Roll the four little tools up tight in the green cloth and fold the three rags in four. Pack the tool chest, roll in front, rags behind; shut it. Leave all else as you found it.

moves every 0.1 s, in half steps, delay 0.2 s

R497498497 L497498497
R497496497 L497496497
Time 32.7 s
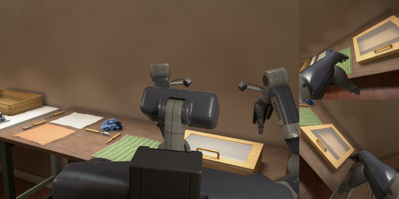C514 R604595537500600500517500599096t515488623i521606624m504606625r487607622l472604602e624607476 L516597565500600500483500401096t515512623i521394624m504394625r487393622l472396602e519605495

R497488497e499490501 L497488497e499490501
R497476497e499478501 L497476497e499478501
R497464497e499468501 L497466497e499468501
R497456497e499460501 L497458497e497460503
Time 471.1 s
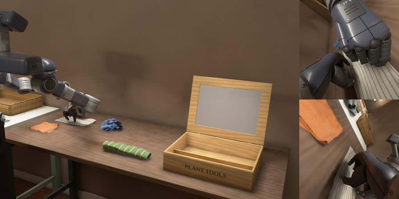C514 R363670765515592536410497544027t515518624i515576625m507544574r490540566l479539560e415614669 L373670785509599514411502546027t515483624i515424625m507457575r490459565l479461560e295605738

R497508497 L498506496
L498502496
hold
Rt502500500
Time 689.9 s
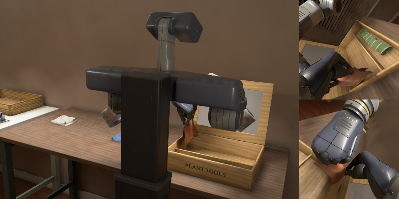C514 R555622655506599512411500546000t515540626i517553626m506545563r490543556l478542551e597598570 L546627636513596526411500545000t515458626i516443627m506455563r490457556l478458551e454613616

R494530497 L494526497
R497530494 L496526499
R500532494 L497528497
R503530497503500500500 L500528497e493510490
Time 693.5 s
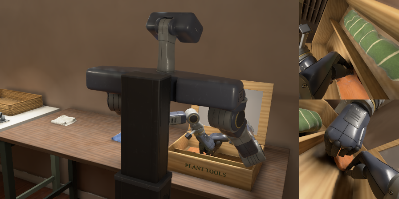C514 R582668640482595526412473540000t515540626i517553626m506545563r490543556l478542551e603627544 L569668623489592538411474536000t515458626i516443627m506455563r490457556l478458551e476622612

hold
hold
R497498500 L496498499
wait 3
R501498496t502521493i503482493r499500501 L504500496t501480493i503520493r500501501
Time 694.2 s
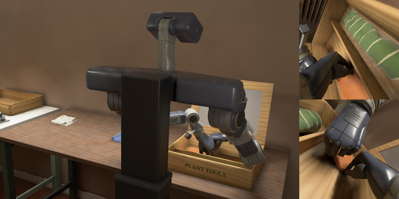C514 R582668640482595526412473540000t515540626i517553626m506545563r490543556l478542551e603627545 L568668623489592538410474536000t515458626i516443627m506455563r490457556l478458551e476622612

R504498496t501506497i501496497m500499505r499499502l501498502 L508498494t501495497i501507497m500500503r500502503l501502502
R505498494t500490499i499513501m500500506r500498505l500499505 L511496494t500513499i499489499m500503506r500501505l501502506
R505496494t500486498i498519500m500498508r500498508l500498505 L511498494t500516499i498485499m500499508r500502506l501502507
R505496494t500483498i498517499m500500504 L511498491t500519498i499483499m500500508r500501504l500501505
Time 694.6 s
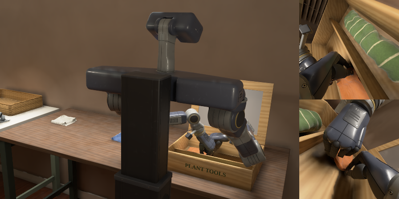C514 R583668640482595526412473540000t515539626i516554626m506544566r490542557l478540552e603627544 L570668622489592538410474536000t515460626i516444627m506456565r490458558l479459552e477622612

R505498494t500490500i499508499m500500502r500499505l500500502 L511498491500500500500t499511499i499492499r500500502l500501503
R505498494t500496500i500501499m500500502r500500502l501500502 L510498493i500498500r500500502
R505498494i500499500m500500502r500500502 L510498493r500500502
R505496494m500500502r500500501l501500502 L511496494t500499500i500501500r500500502
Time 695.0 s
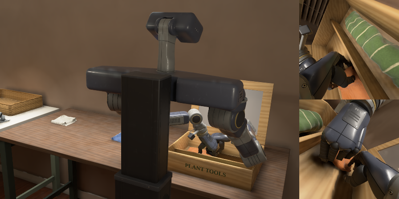C514 R584668639482595526412473540019t515524624i515571625m506544571r490540565l478539557e604627544 L572668621488592538411474536020t515478624i515428625m506456574r490459563l479461559e479622612

R505496494m500500502 L511496494r500500502
R505498494 L510498493
R504498496 L510498493
R503498497
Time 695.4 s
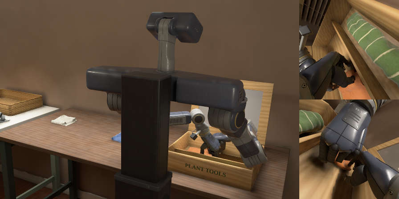C514 R586667638482595526412473540019t515524624i515570625m507543573r490540566l479539559e604627543 L575667620488592537411474536020t515477624i515429625m506456574r490459565l479461559e482621612

hold
R499498499
hold
hold
R500490497 L500490497
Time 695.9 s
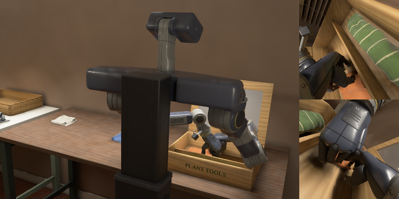C514 R587667638482595526412473540018t515524624i515570625m507543574r490540566l479539559e604627543 L576667619488592538411474536019t515477624i515429625m506456574r490459566l479461559e483621612

R500482497499500499500e510490501 L501482496499500499500
R503474497498500496500 L504472496498502496500
R504468496497500494500 L503464497498502496500
R503464494497502494500 L501458496497502494500e499484513
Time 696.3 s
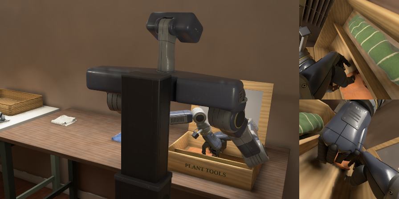C514 R587665638483595525412474540018t515524624i515570625m507543574r490540566l479539559e605627543 L576665619489592537410475537019t515477624i515429625m506456574r490459566l479461559e483620612

R503462494497502494500 L500456497497502494500
R503460494497500494500 L494458500497502494500
R501458496498500496500 L489458503497502492500
R498460496498502496500 L483462506496502493500
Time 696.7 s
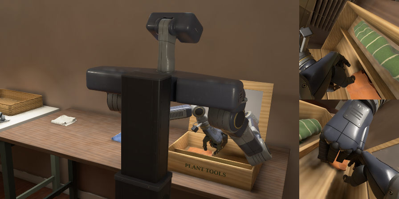C514 R588658637487596524412478541018t515524624i515570625m507543574r490540566l479539559e608625543 L577657618493593536410479538019t515477624i515429625m506456574r490459566l479461559e483617614

R498460496498502496500 L478462509496502493500
R498460493497500494500 L475462509496502493500
R498458493497500494500 L473462508497502494500
R497460494498500496500 L476462508498502493500
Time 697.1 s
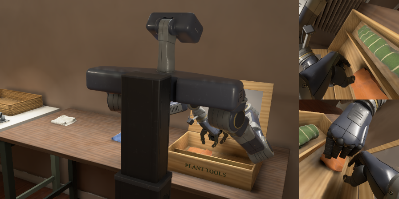C514 R589649636490597522411482542018t515524624i515570625m507543574r490540566l479539559e610622543 L574648620499595532410486540019t515477624i515429625m506456574r490459566l479461559e479617616

R497460494498502496500e513478507 L476462508498502493500
R497460494498500496500 L475462509497502494500
R497460494498500496500 L475462509496502493500
R496460493498500496500 L475464509496502493500
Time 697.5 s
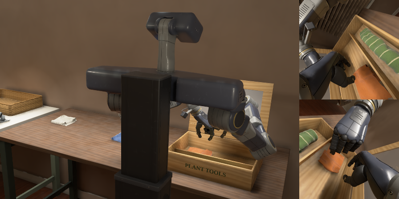C514 R589640635494598521411486543018t515524624i515570625m507543574r490540566l479539559e612619544 L569639622505595531410491542019t515477624i515429625m506456574r490459566l479461559e474616616

R497460494497502494500 L475462509497502494500
R497464494 L479466508497502494500
R497468494497500497500 L480470506497502494500e483490506
R498476496 L485478505498502496500
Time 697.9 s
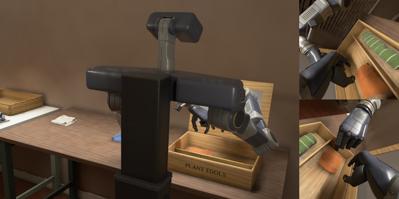C514 R588632634498598519411490544018t515524624i515570625m507543574r490540566l479539559e614615546 L564631625510596528410497544019t515477624i515429625m506456574r490459566l479461559e469615617

R499482499500500497500 L490484505500502497500
hold
hold
R498498496
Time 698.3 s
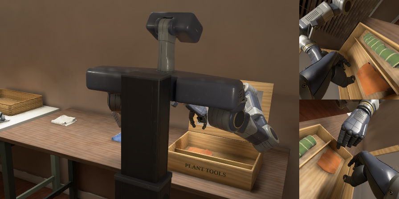C514 R588627634499598518410491544018t515524624i515570625m507543574r490540566l479539559e615612548 L562628626513596527411500545019t515477624i515429625m506456574r490459566l479461559e466614618

hold
Lt500497500i499503500
R503498494 L497504497497500503500t500496500i499504500
R505498491 L494512497496498507500i500504500
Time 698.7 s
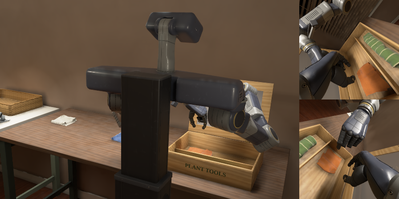C514 R588627634499598518410492544018t515524624i515570625m507543574r490540566l479539559e615612548 L562627626513596526411500545019t515477624i515429625m506456574r490459566l479461559e466614618

R511496488503500500500 L491518497493498510500t500497500i500505500
R514494483 L491524497493500513500t500497500i500505500
R516494480501500499500 L490528499492500514500t500497500i500505500
R516494480501500499500 L490528499491498516500t500497500i501505500
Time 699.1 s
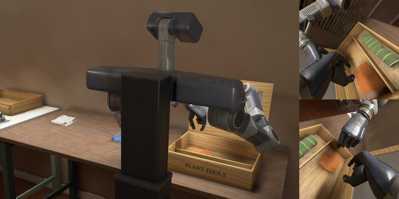C514 R590627632500598519410491544018t515524624i515570625m507543574r490540566l479539559e616612546 L560631626507597523410496544012t515473624i515434625m506456574r490459566l479461559e467614618

R518494481503500500500 L487530499491498516500t500497500i501505500
R516492480504500498500 L487530499492498517500t500497500i501505500
R516492480 L490532499492498517500t500497500i500505500
R518494478501500499500 L491532497491498516500t500496500i500505500
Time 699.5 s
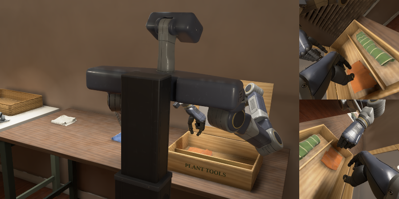C514 R594626628500598521410491543018t515524624i515570625m507543574r490540566l479539559e617614543 L557637626495599516411488544006t515469624i516440625m506456574r490459566l479461559e469613618

R516494480501500499500 L491532497491498516500t500496500i500505500
R516494480501500499500e511498483 L493532496492500517500t500496500i501505500
R516494480503500500500 L496534496494500519500t500496500i501504499
R516494480503500500500 L498534496495500517500t500496500
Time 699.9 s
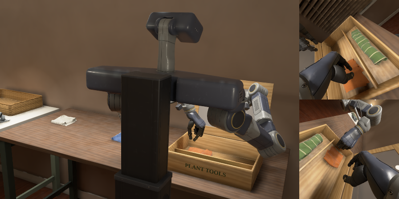C514 R598624624501597522410491543018t515524624i515570625m507543574r490540566l479539559e619615539 L555645625482598510413480544000t515465624i516446626m506456574r490459566l479461559e472613618

R516494480501500499500 L498536496495502517500t500496500i500501500
R516492480503500497500 L498536496495502517500t500496500i500501500
R514494483 L500532497493500516500i500501500
R512494484501500499500 L501526496495500514500t500495498i501506498m500500499r500500499e524488503
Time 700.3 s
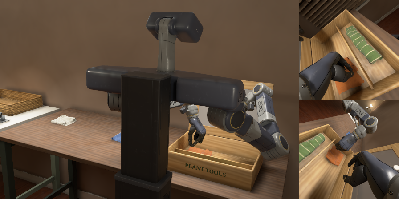C514 R601623620502597524410491543018t515524624i515570625m507543574r490540566l479539559e621615535 L555652625471595506416471546000t515461624i517448625m506456574r490459566l479461559e477612619

R508496488 L498520496496502510500t500495498m500500497r500500497l500500498
R505496491 L497514497499500507500l501500497
Lm500500497r500500497
R500498497 L499502499500500500500m500500497r500500497l500499498
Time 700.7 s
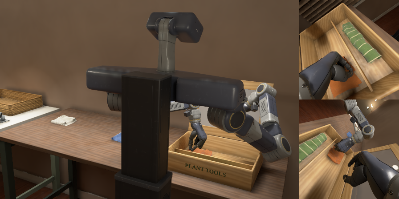C514 R604622617503597525410492543018t515524624i515570625m507543574r490540566l479539559e621616533 L555658624461592503420464547000t515460624i517448626m506456573r490459565l479461559e482611619

L499500499r500499498
Lm500500498l500499499
hold
L499502499i501504499
L499506499501500501500
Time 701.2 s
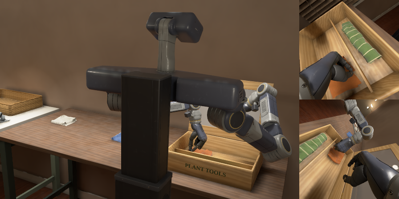C514 R605622617503597525410492543018t515524624i515570625m507543574r490540566l479539559e622616533 L555659624459591502420463548000t515460624i517449626m506456569r490459561l478460555e482611619

L499512499t500496499
L500516497501500501500
L500518497502502504500
L499518499
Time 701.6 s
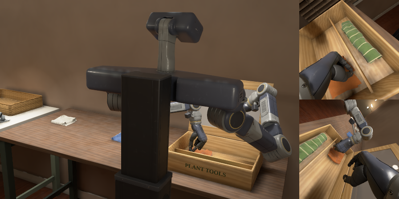C514 R605622617503597525410492543018t515524624i515570625m507543574r490540566l479539559e622616533 L555660624459591503420462547000t515460624i517449626m506456568r490459561l479460555e483611618

L500518497501500501500
L500520497501500501500
L500520497503500503500
L499518499503500503500t500496498
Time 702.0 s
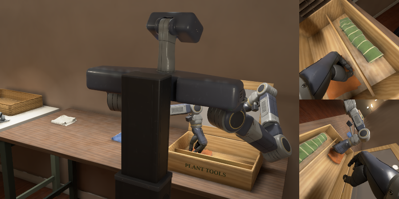C514 R605622617503597525410492543018t515524624i515570625m507543574r490540566l479539559e622616533 L555664624457590504422460548000t515460624i517449626m506456568r490459561l479460555e484612617

L499516499
L500514497500502503500
L500512497
L499506499501500501500t500496499i500503499
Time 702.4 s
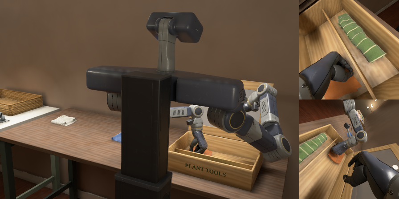C514 R605622617503597525410492543018t515524624i515570625m507543574r490540566l479539559e622616533 L555669624455589505422458547000t515460624i517449626m506456568r490459561l479460555e485613617

Lt501493498i501506498m500500499r500500499l500500499
Lt501492498m500500498r500500498l500500498
L497502500t501491498m500500497r499499497l500499498
Li500506498l500499498
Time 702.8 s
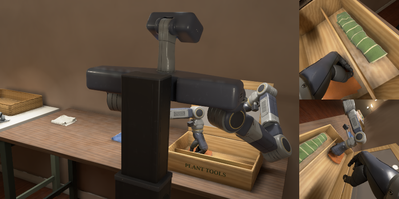C514 R605622617503597525410492543018t515524624i515570625m507543574r490540566l479539559e622616533 L555670623454588506423457547000t515461624i518450625m506456568r490459561l479460555e486613616

hold
L494502500t501490497i500507497
L493504502t501489497m500499499
L490504502
L487504502
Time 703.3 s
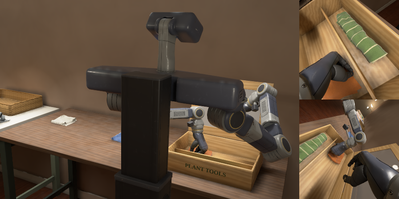C514 R605622617503597525410492543018t515524624i515570625m507543574r490540566l479539559e622616533 L555670624454588506423457547000t515461625i517451625m506456565r490458558l478459552e486614616

L486504503
L486506503r500500499
L486506503
L484504502
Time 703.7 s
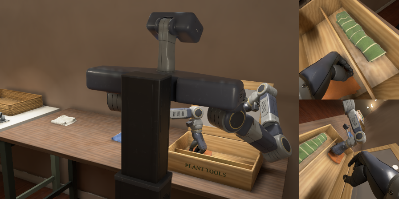C514 R605622617503597525410492543018t515524624i515570625m507543574r490540566l479539559e622616533 L554670624454589506423457547000t514461625i517451625m506455564r490458558l478459552e485614616

L483504503
L485504505
L486504503
L484504502
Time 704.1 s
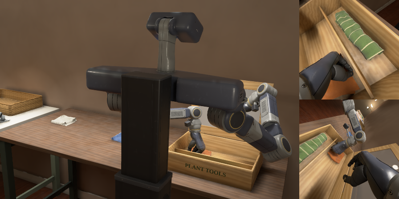C514 R605622617503597525410492543018t515524624i515570625m507543574r490540566l479539559e622616533 L552671625454589506423457547000t514461625i517451625m506455564r490458557l478459552e483614616

L484506502
L484504502
L483504503
L485506505
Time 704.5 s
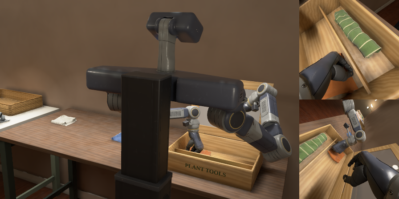C514 R605622617503597525410492543018t515524624i515570625m507543574r490540566l479539559e622616533 L550671626454589506423457547000t514461625i517451625m506455564r490458557l478459552e481615616

L486504503
L487504502
L487504502
hold
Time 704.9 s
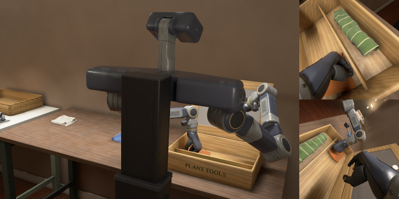C514 R605622617503597525410492543018t515524624i515570625m507543574r490540566l479539559e622616533 L548671626454589506423457547000t514461625i517451625m506455564r490458557l478459552e480615616

hold
hold
L496498499t502492498i501504499m500501501r500500501
L496488499t501504499i499492501m500501504r500500503l501502502
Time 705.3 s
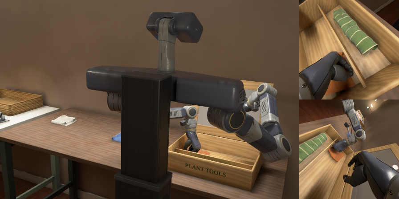C514 R605622617503597525410492543018t515524624i515570625m507543574r490540566l479539559e622616533 L547671627454589506423457547000t514461625i517451625m506455564r490458557l478459552e479615616

L497476500t501517500i498481501m500500506r500501504l500501503e500486508
L500466500t501519500i498477501m500500506r500502507l501502506e500480511
L501462499t500517500i499480499m500500506
L503460497m500501504r500501504l501501504
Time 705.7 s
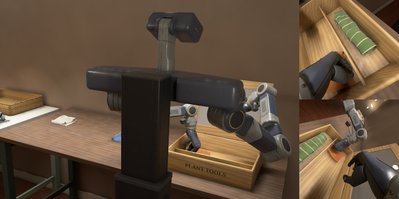C514 R605622617503597525410492543018t515524624i515570625m507543574r490540566l479539559e622616533 L547667627454588506423457547006t515469625i516440627m506456569r490459561l478460555e478614617

L506460497501500496500i500496499m500500502r500500502
L510460498502500489500t500501500m500500501
L513460498502498486500
L513462498502498486500
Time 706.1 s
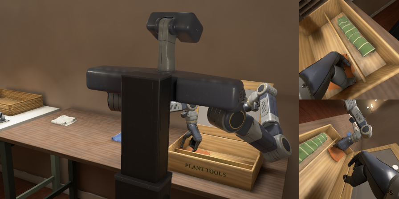C514 R605622617503597525410492543018t515524624i515570625m507543574r490540566l479539559e622616533 L548659627456589507422458547026t515482624i515425626m506456574r490460566l479461559e479611619

L514464497504500484500
L515462495504500484500
L515462495504498484500
L516464498504498484500
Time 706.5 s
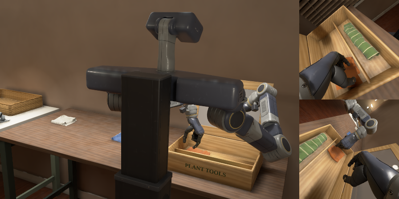C514 R605622617503597525410492543018t515524624i515570625m507543574r490540566l479539559e622616533 L552651626467594508418467546026t515482625i515425625m506456574r490460566l479461560e477611619

L516466498504500484500e496492504
L517466497504500484500
L520466497504500484500
L521468495502500486500
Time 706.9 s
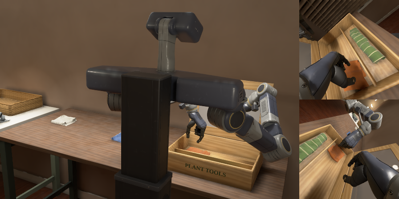C514 R605622617503597525410492543018t515524624i515570625m507543574r490540566l479539559e622616533 L556643626478597511414475544026t515482625i515425625m506456574r490460566l479461560e475610620

L524468495502500486500
L523468496502502486500
L523470496502502486500
L523470496502500486500
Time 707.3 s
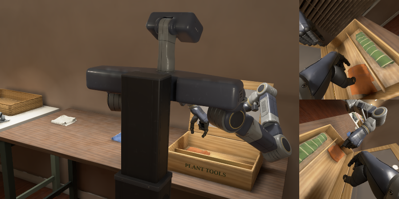C514 R605622617503597525410492543018t515524624i515570625m507543574r490540566l479539559e622616533 L561637626487598512412483544026t515482625i515425625m506456574r490460566l479461560e476609620

L523468496502500486500
L523470496502502486500
L523472496502502486500
L517476497502500489500
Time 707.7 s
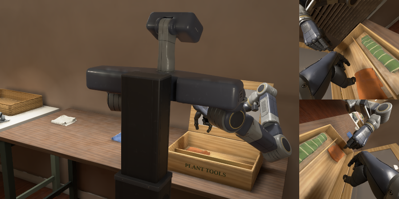C514 R605622617503597525410492543018t515524624i515570625m507543574r490540566l479539559e622616533 L568630625499599514411493544026t515482625i515425625m506456574r490460566l479461560e477608621

L511482497503500491500
L508488497501500493500
L504494498
hold
